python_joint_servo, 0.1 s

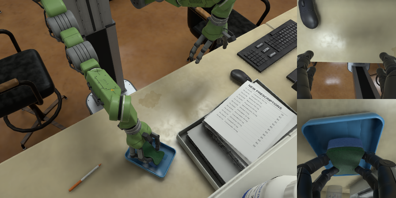R joints 0 42 28 37 159 100 36, 768 -154 39, 39 17 -91, -40 91 0, 43, tips 18 -31 147, 18 27 148, -18 25 148, -18 -26 148. L joints 7 26 89 2 71 -160 153, 580 263 175, 0 0 -100, 0 -100 0, 126, tips 18 74 147, 18 -74 147, -18 -74 147, -18 74 147. Torso joints 847. Camera 993 -305 845, -44 29 -85, 55 84 0
right.servo_j([-0.002, 0.733, 0.480, 0.643, 2.776, 1.744, 0.634])
right.gripper.move(0.043)
right.move_thumb(0.018, -0.031, 0.147)
right.move_index(0.018, 0.027, 0.148)
right.move_middle(-0.018, 0.025, 0.148)
right.move_ring(-0.018, -0.026, 0.148)
left.servo_j([0.130, 0.455, 1.552, 0.040, 1.233, -2.794, 2.673])
left.gripper.move(0.126)
left.move_thumb(0.018, 0.074, 0.147)
left.move_index(0.018, -0.074, 0.147)
left.move_middle(-0.018, -0.074, 0.147)
left.move_ring(-0.018, 0.074, 0.147)
torso.move(0.847)

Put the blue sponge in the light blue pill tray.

right.servo_j([-0.002, 0.729, 0.479, 0.646, 2.779, 1.737, 0.636])
right.gripper.move(0.027)
right.move_thumb(0.018, -0.027, 0.147)
right.move_index(0.018, 0.019, 0.147)
right.move_middle(-0.018, 0.019, 0.147)
right.move_ring(-0.018, -0.020, 0.147)
